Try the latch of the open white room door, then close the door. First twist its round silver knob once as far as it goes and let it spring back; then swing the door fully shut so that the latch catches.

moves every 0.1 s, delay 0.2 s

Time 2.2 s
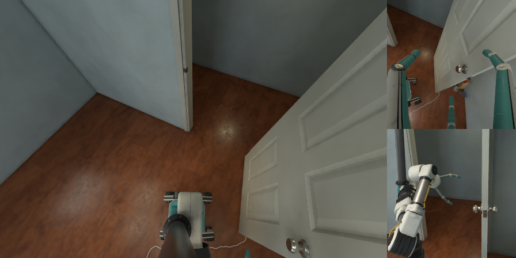C562 R559648207554560559574499433175t500404700i583548700m417548700e499651092 E591562

B462536568
B459539574
B457541578
B455543581
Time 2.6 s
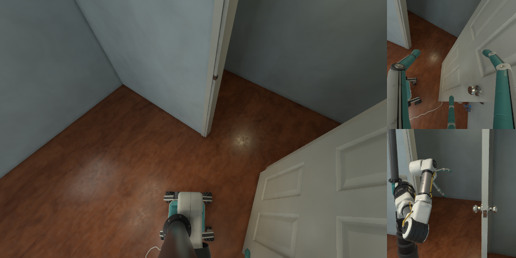C562 R559648206554560559574499433175t500404700i583548700m417548700e498651090 E591562

B454544582
B453544583
B453544583
B454543582
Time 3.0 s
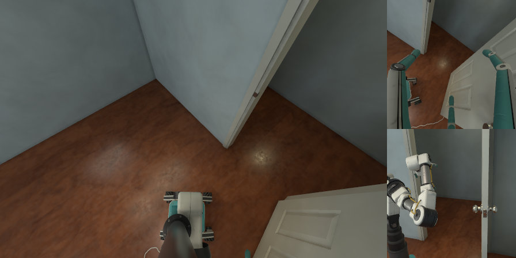C562 R559648205554560558574499433175t500404700i583548700m417548700e498652089 E591562

B456542580
B458540576
B461538571
B464535565
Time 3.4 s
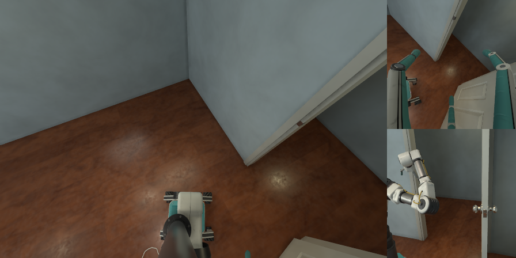C562 R559648205554560559574499433175t500404700i583548700m417548700e499653089 E591562

B468532559
B472528552
B476524544
B481519535
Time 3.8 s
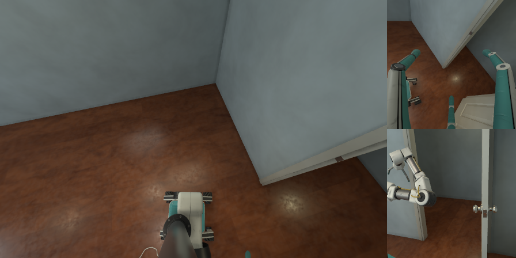C562 R559648204554560558574499433175t500404700i583548700m417548700e502654091 E591562

B486515526
B492509516
B496504507
hold
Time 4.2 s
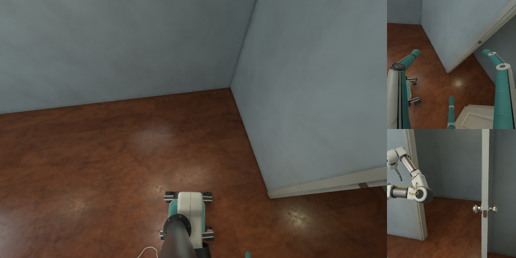C562 R559648204554560558574499432175t500404700i583548700m417548700e502655090 E591562

hold
hold
hold
hold
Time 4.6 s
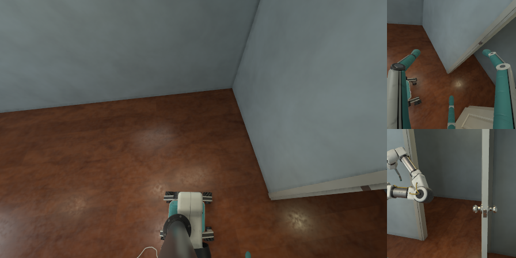C562 R559648204554560559574499433175t500404700i583548700m417548700e502655092 E591562

E496500
E482499
E460498
E432497
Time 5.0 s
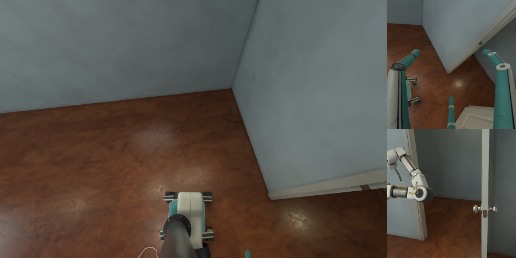C562 R559648206554560559574499433175t500404700i583548700m417548700e502653092 E591562

E405495
E380494
E359493
E342492
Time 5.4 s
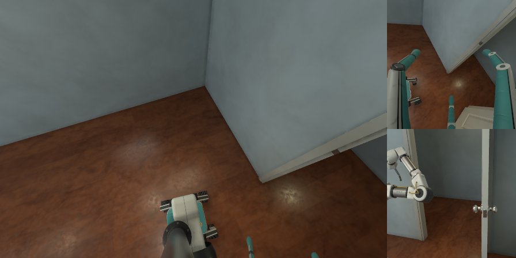C561 R566648224535560572590499457175t500404700i583548700m417548700e544653099 E574561

E330492
E324492
E323492
E328492
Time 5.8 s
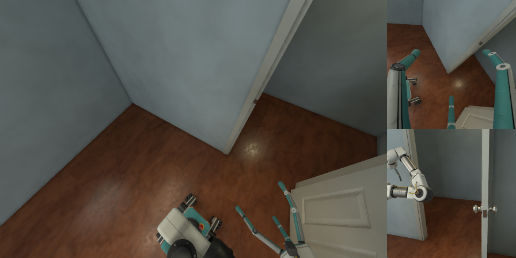C559 R559649267482560578597499523175t500404700i583548700m417548700e619654156 E535559

E339492
E355493
E375494
E399495
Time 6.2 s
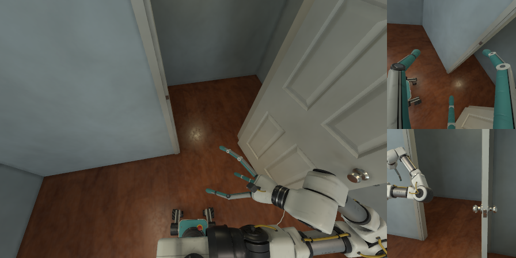C558 R523649298435560546557499582175t500404700i583548700m417548700e642654255 E494557

E427496
E456498
hold
hold
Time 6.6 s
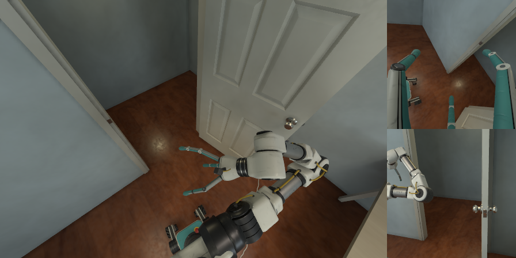C556 R495649302422560516519499598175t500404700i583548700m417548700e621655312 E469556

hold
hold
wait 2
R502498512502504501500t500502500i498499500m502499500
R506497527503509502500t500508500i493496500m507496500
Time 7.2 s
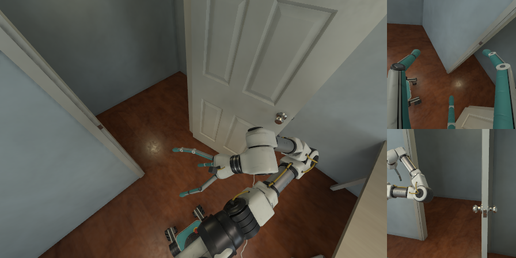C556 R491649302421560512514499599175t500404700i583548700m417548700e617655318 E467556

R511497543505514502500t500512500i490494500m510494500
R515497552506516502500t500511500i490495500m510494500
R519497557507518502500t500511500i491495500m509495500
R523498558507519503500t500511500i491495500m510495500
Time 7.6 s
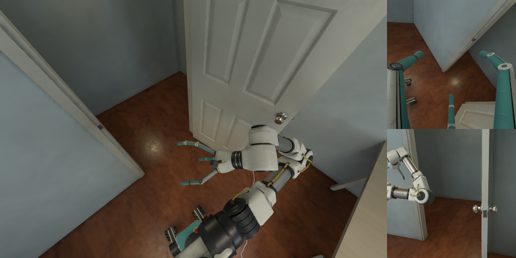C556 R494649312421558522524496597159t500414700i574543700m426543700e616660320 E467556

R526499559507519503500t500511500i491494500m509495500
R528500558507519503500t500511500i491494500m509494500
R530502556507519502500t500511500i491494500m509494500
R533504555506519502500t500511500i490495500m510494500e484548498
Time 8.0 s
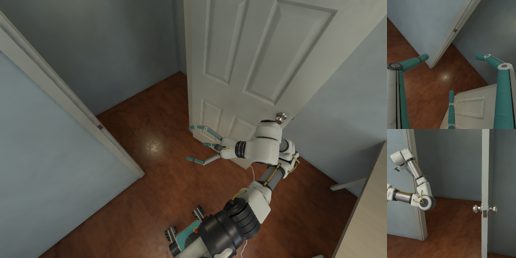C556 R502648333426553541543490590132t500428700i563536700m438536700e611673324 E467556

R535505553506519502500t500511500i490495500m510495500e485548495
R537507552506519503500t500511500i490495500m510495500e491546486
R539509550507518502500t500511500i490494500m510494500e496544479
R541510548507518502500t500512500i490494500m510494500e495544476
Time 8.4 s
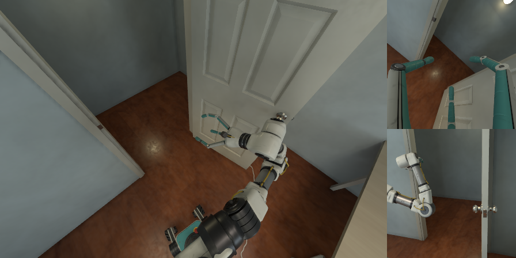C556 R513650354435547559561486578103t500443700i551530700m450529700e605688324 E467556

R543512546507519502500t500512500i490494500m510494500e491546476
R545514544507519503500t500504500i496498500m503498500e486548476
R546516542507519503500t500510498i487493498m513493498e484548474
R548518539507519502500t500503500i498499500m502499500e483547472
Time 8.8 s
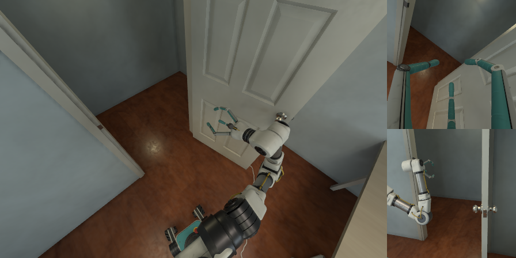C556 R527653372447540575576483563074t500458700i538522700m462522700e603702318 E467556

R550520536507519502500t500504499i495497499m505497499
R551522533507520502500t500498501i502501501m498501501
R552524530507520503500
R553525526507520503500
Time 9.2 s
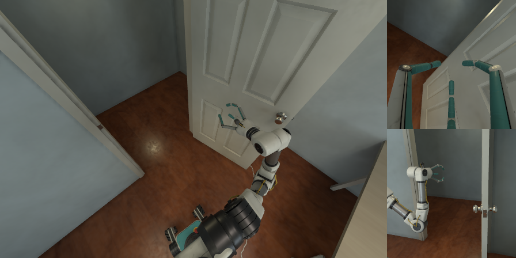C556 R545659386463533587588482544063t500463699i533519699m467519699e598717309 E467556

R555527522507520503500e473541461
R556528518508521503500e470540461
R556530513508521503500e467538460
R556531508508522503500e466535460
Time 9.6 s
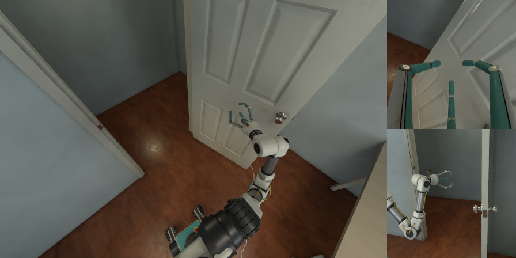C556 R564668396482524595596483522065t500461700i534520700m466519700e592730297 E467556

R557531502508522503500e463531460
R557530497508523503500e457529464
R557530491508523503500e449527469
R555530487508523504500e447524472
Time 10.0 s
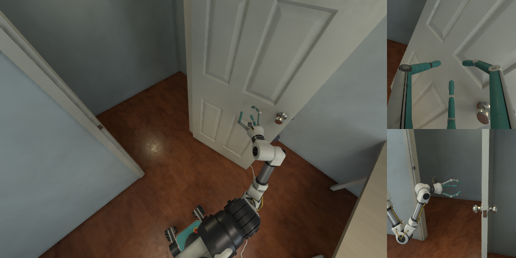C556 R585677400505516599599486497065t500461700i534520700m466519700e581742284 E467556

R554529482508523504500e448520474
R552528478508523504500e450515477
R550526474508523503500
R546525471508522503500e445509489
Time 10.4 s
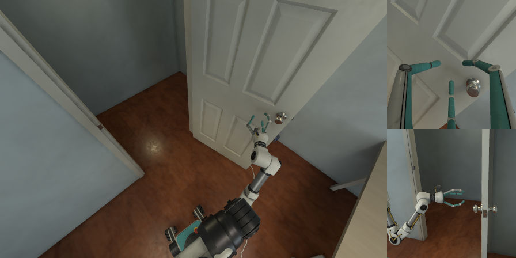C556 R605687396530508595595492471065t500461700i534520700m466519700e565750274 E467556

R540521472507520503500e439506503
R532517475506517503500e438502514
R520511483e456499515
Re476498510
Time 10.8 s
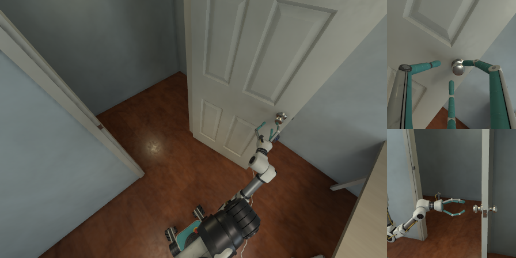C556 R622695387552501586586499448065t500461700i534520700m466519700e547754269 E467556

hold
hold
R500498498500501500500
hold
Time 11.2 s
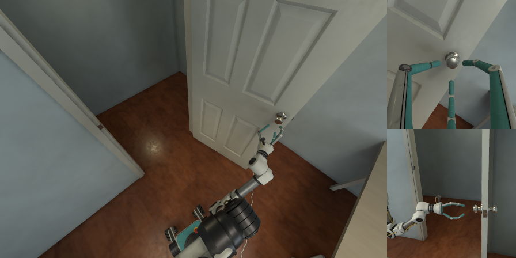C556 R626697384557500582582501443065t500461700i534520700m466519700e536754272 E467556

hold
hold
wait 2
R500497498
hold
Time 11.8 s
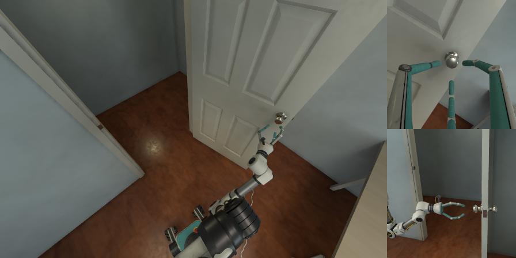C556 R626697383558500582582501442065t500461700i534520700m466519700e536754273 E467556

hold
hold
R507498510
R515498521
R523498531
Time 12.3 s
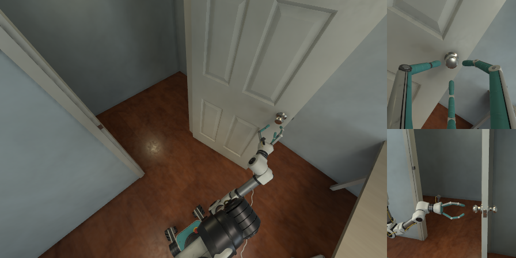C556 R627697383558500582582501442065t500461700i534520700m466519700e536754273 E467556

R526499534
R524498531501500500500
R518498524
R511499514
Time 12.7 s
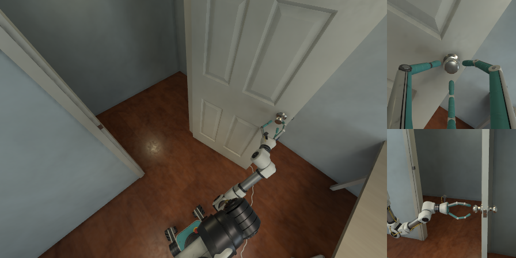C556 R634697393558500582582501442065t500461700i534520700m466519700e542752280 E467556

hold
hold
R500498499t500503500i497498500m503498500
Rt500505500i496497500m505497500
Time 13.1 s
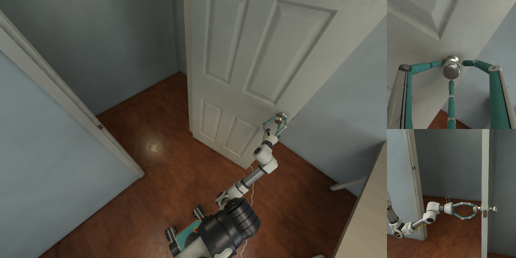C556 R637697398558500582582501442065t500461700i534520700m466519700e547751285 E467556

Rt500505500i496497500
Rt500505500i495497500m505497500
Rt500505500i495497500m505497500
Rt500505500i495497500m505497500
Rt500505500i495497500m500500499
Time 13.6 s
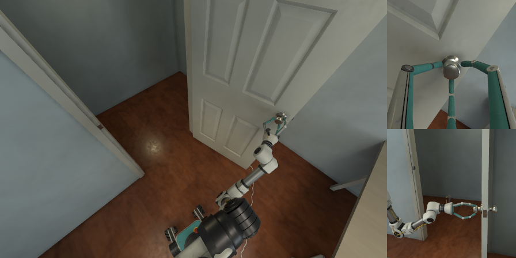C556 R638697399558500582582501442054t500467700i529517700m471517700e547751285 E467556

Rt500501500i495497500
Rt500514496i483491495m518489495
Rt500527491i467481487m536479487
R500499499501500501500t500538485i455474477m549472478
R500499498508500511500
R500499498516500522500
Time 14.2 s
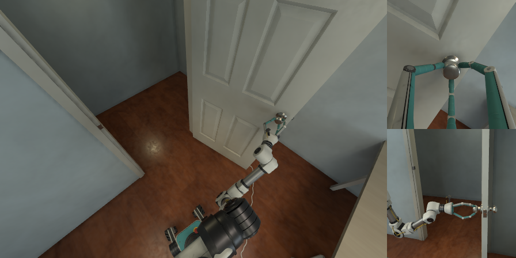C556 R637697399558500582582501442044t500472699i523514700m474515699e547751285 E467556

R500498498525500534500t500535487i455475477m546472478e461489536
R500497499530500541500i452478477m543470479
R500497499530500542500i451480477m541468479
R500497498527500537500
